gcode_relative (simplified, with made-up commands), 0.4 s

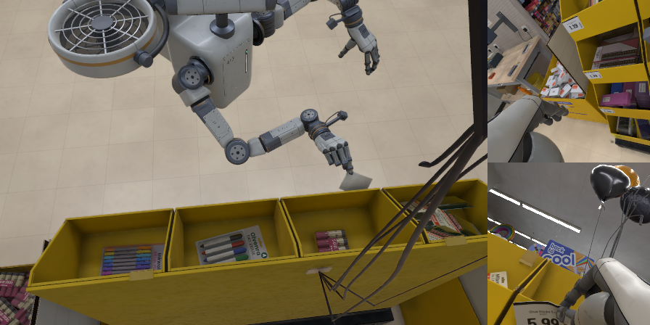R 603 -66 391, 84 -37 -40, 31 -28 91, 0, tips 17 40 124, 17 50 125, 6 45 63, -10 42 56, -22 42 51. L 383 309 409, 0 0 -100, -100 1 0, 96, tips 15 12 123, 21 -106 124, 4 -106 125, -13 -107 122, -28 -104 102. Camera 708 -672 1323, -33 39 -86, 75 66 1

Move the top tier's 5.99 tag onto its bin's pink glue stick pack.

T1 G91 G1 X-8.1 Y6.9 Z12.5 A4.2 B4.7 C0.1 S0.0
T2 G91 G1 X0.1 Y-0.1 Z0.0
